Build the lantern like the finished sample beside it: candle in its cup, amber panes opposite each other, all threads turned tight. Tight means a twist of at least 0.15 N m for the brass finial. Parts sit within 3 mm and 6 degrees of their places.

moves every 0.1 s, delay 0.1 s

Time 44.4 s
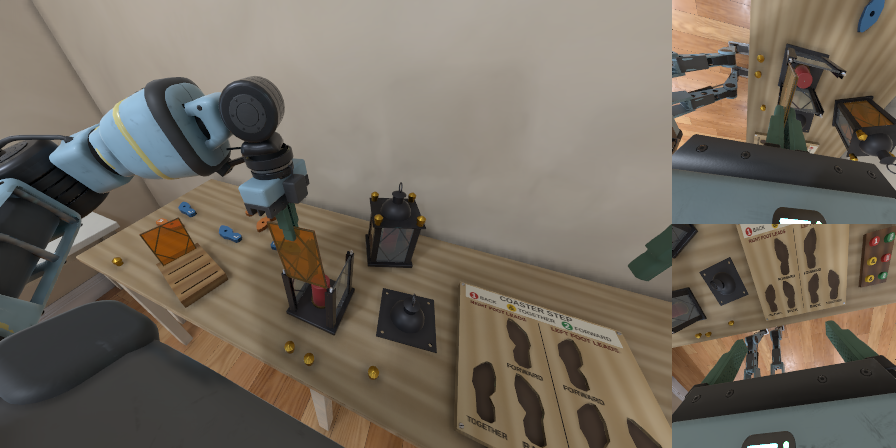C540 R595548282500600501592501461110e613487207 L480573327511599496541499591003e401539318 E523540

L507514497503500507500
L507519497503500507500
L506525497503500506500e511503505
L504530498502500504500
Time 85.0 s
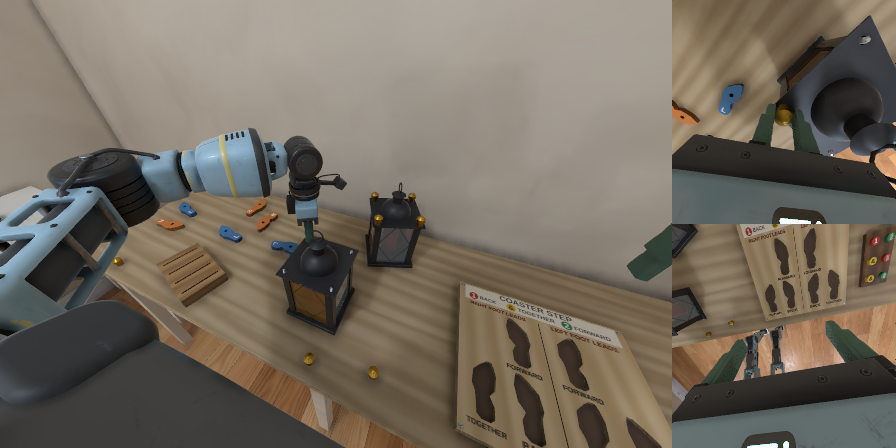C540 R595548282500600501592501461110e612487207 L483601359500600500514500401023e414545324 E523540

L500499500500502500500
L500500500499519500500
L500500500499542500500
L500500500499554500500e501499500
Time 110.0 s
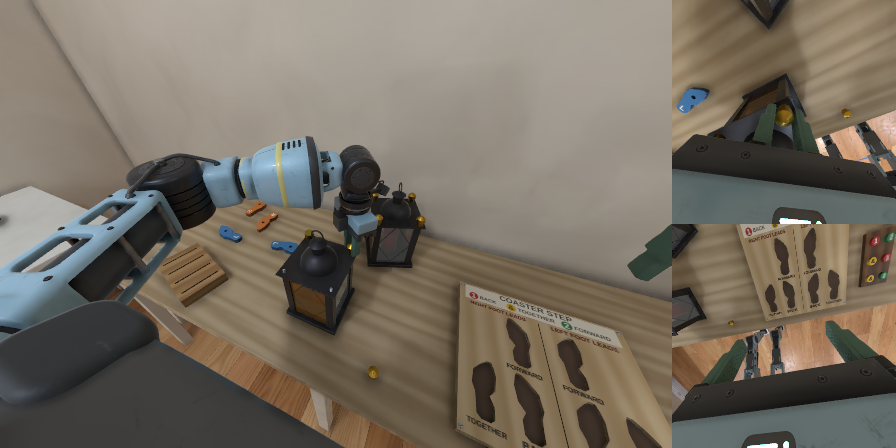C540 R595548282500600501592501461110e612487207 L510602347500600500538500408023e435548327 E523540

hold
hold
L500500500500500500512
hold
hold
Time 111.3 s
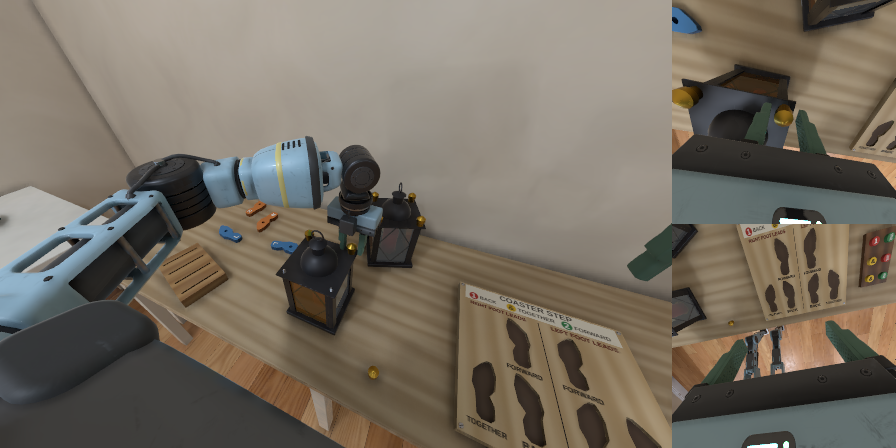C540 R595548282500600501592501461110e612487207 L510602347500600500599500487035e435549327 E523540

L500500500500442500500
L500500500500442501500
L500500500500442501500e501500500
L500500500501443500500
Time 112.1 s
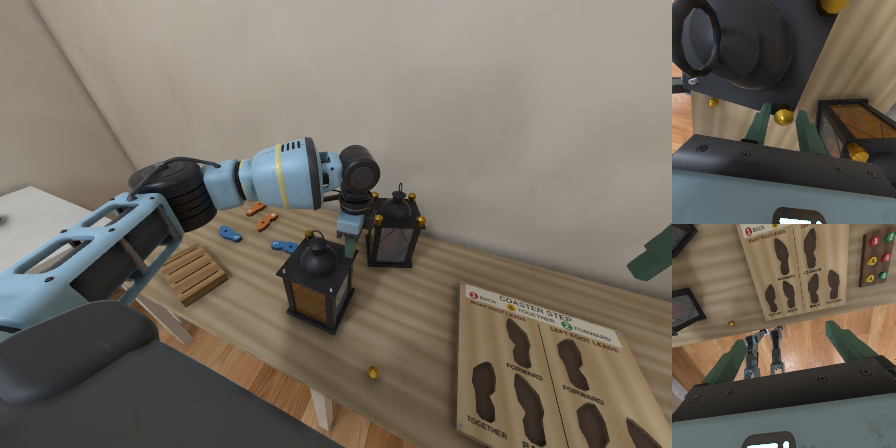C540 R595548282500600501592501461110e612487207 L510601347500600500499500600035e435550327 E523540

L500500500500443501500e501500500
L500500500500443501500
L500500500501443500500
L500501500501442500500e499501500
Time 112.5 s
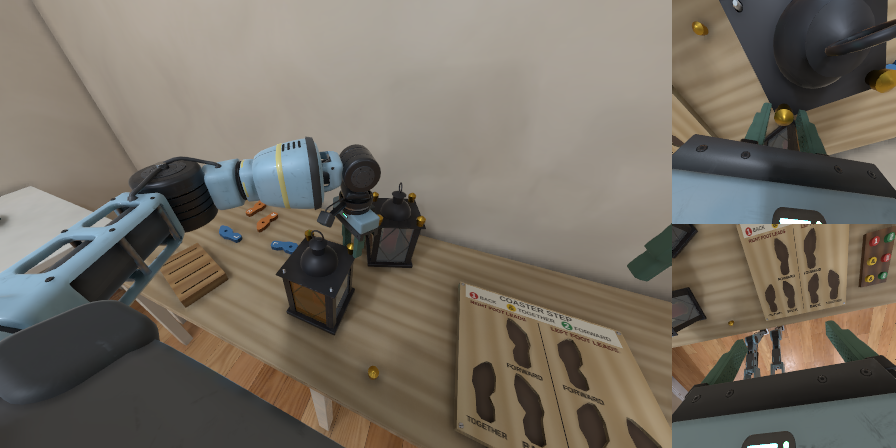C540 R595548282500600501592501461110e612487207 L510601347500600500432500573035e435551327 E523540

L500500500500442500500
L500500500500443500500
L500500499500443500500e500501500
L500500500501443500500
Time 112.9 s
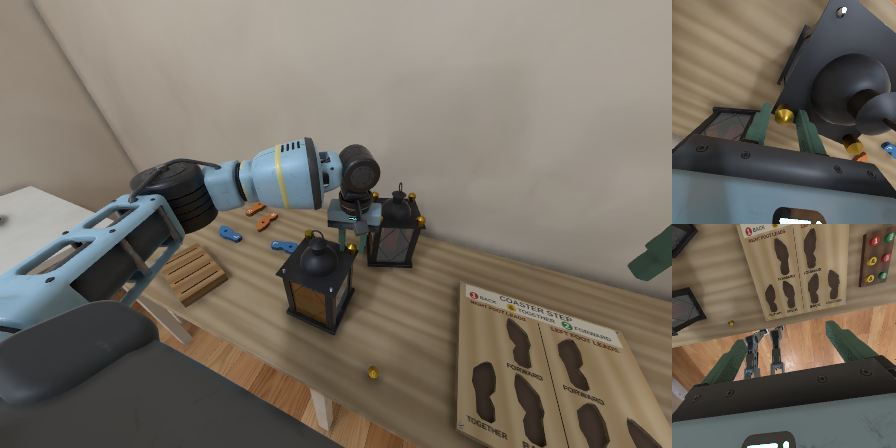C540 R595548282500600501592501461110e612487207 L510601346500600500401500486035e435551327 E523540

L500499500501443500500
L500501500500442500500e501501500
L500500500500442500500
L500499500500443500500
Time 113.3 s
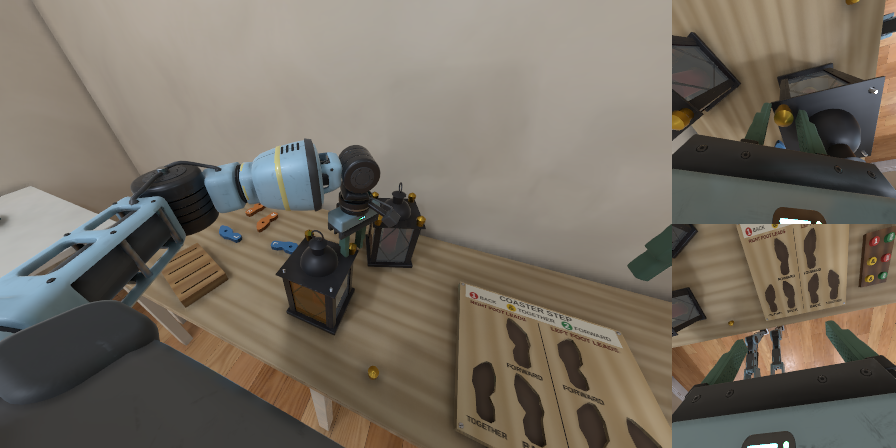C540 R595548282500600501592501461110e612487207 L510602347500600500437500422035e435551327 E523540

L500500500500448501500
L500500500500468501500e501499500
L500501500500489500464
L500500500
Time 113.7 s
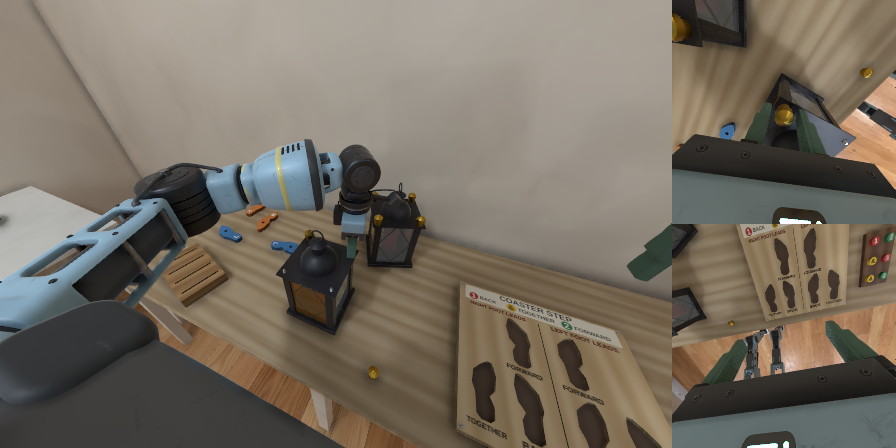C540 R595548282500600501592501461110e612487207 L510601347500600500492500400028e436552327 E523540

hold
hold
L500500500501506500500
L500500500500526500500
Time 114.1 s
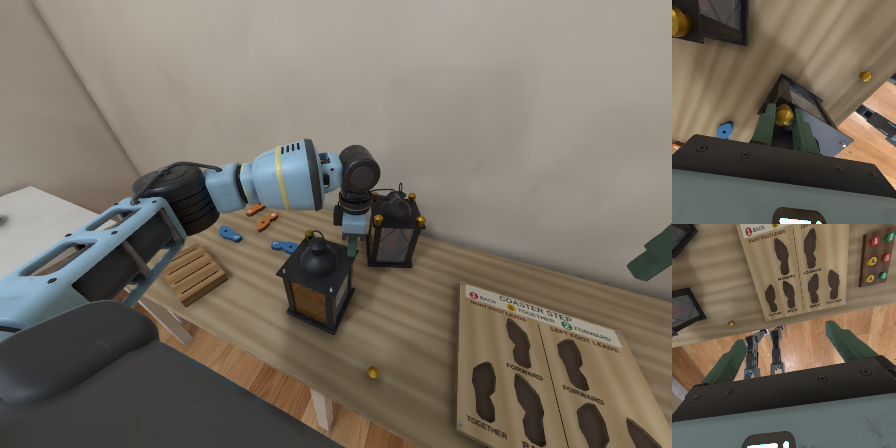C540 R595548282500600501592501461110e612487207 L510601347500600500491500400023e436552327 E523540

L500500500500546500500
L500500500500556500500e500497500
L500500500499557500500
L500500500499557500500
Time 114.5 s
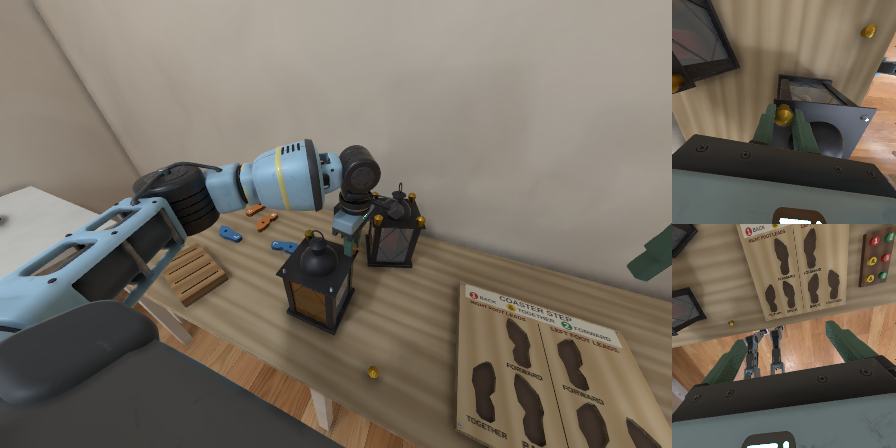C540 R595548282500600501592501461110e612487207 L510602347500600500431500428023e436551327 E523540

L500500500499558500500e501497501
L500500500499558500500
L500500500499557500500
L500500500499557500500
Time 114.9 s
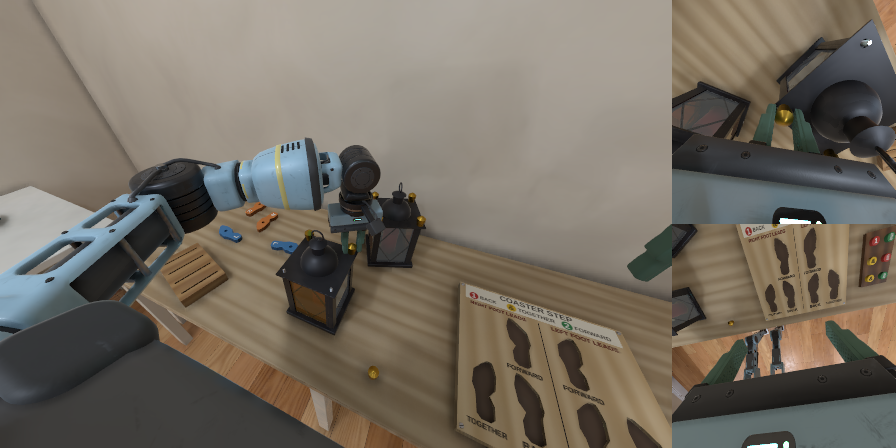C540 R595548282500600501592501461110e612487207 L510601346500600501401500515023e435551327 E523540

L500500500499558500500e501497500
L501500500499557500500
L501500500499557500500
L501500500499558500500e501498500
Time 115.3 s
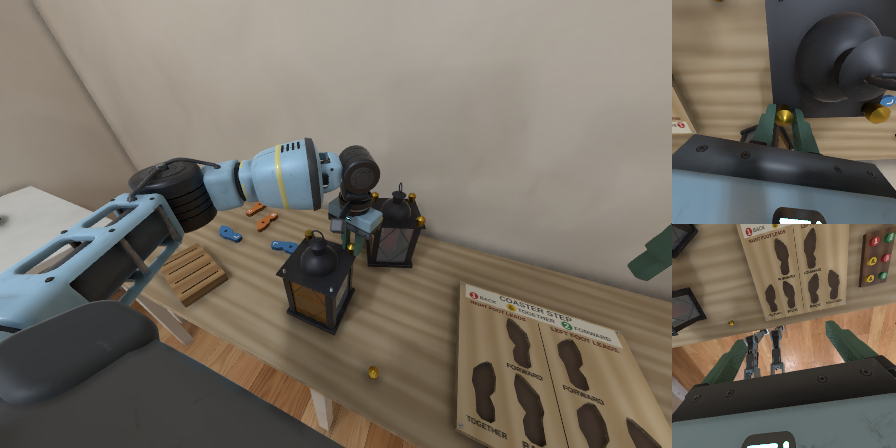C540 R595548282500600501592501461110e613487207 L510602347500600500437500578023e435550327 E523540

L501500500499558500500
L501500500499557500500
L501500500499557500500e500498500
L501500500499558500500
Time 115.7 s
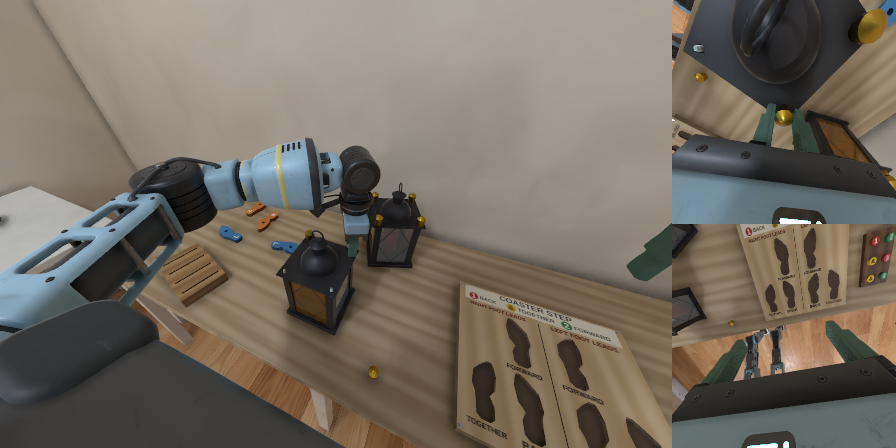C540 R595548282500600501592501461110e613487207 L510602347500600501517499599023e435550327 E523540

L501500500499558500500
L501500500498557500500
L501500500498557500500e501497500
L501500500499558500500
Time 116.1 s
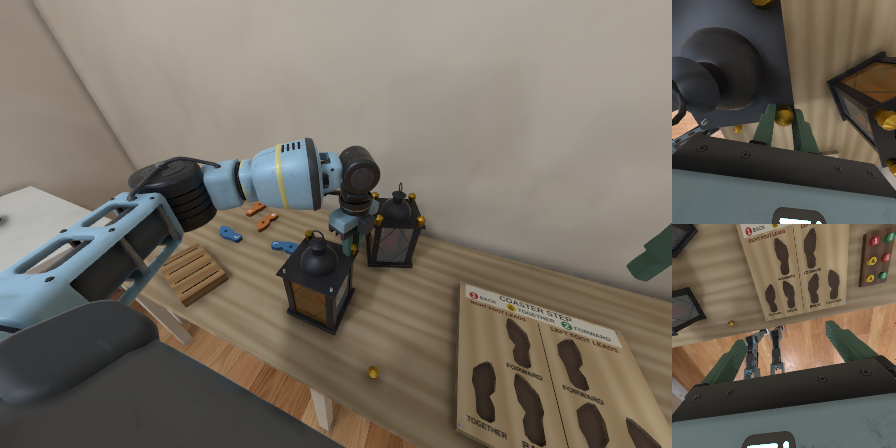C540 R595548282500600501592501461110e613487207 L510602347500600500590500543023e435549327 E523540

L501500500499558500500
L500500500499557500500
L500500500499557500500e500497500
L500500500500558500500
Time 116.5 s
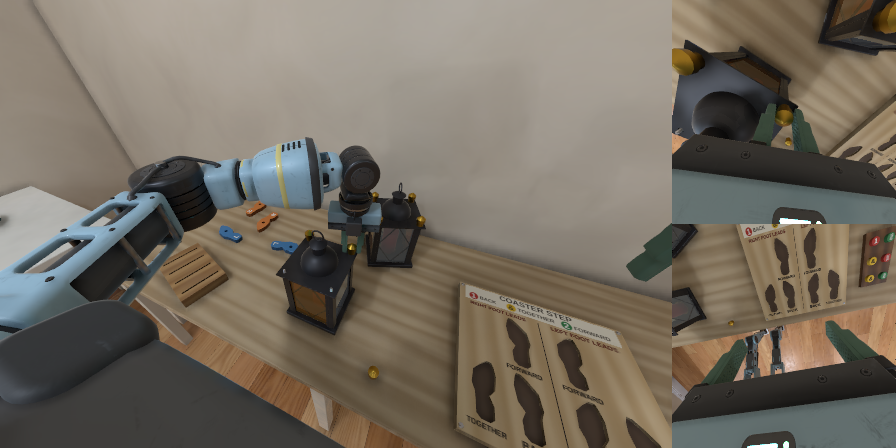C540 R595548282500600501592501461110e612487207 L510602347500600500595500470023e435549327 E523540

L500500500500558500500
L500500500499556500500
L500500500499538500500
L500500500499516500512
